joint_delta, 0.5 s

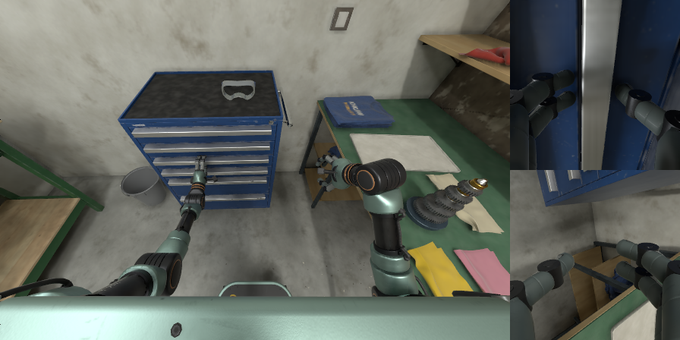R joints 3 18 135 23 -95 18, 499 -238 902, 63 16 -76, 78 -7 63, 40, tips 0 -29 145, 12 28 147, -12 28 147. L joints 16 2 51 3 23 -1, 703 262 730, 100 3 0, 0 0 -100, 38, tips 0 28 146, 12 -27 147, -12 -27 147. Torso joints 631. Base. Head 0 52. Camera 128 0 1386, 62 0 -78, 0 -100 0

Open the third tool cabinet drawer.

R500500500500500500501t500500500i500500500m500500500 L500500500500500500480t500489500i500509500m500511500 B500500500
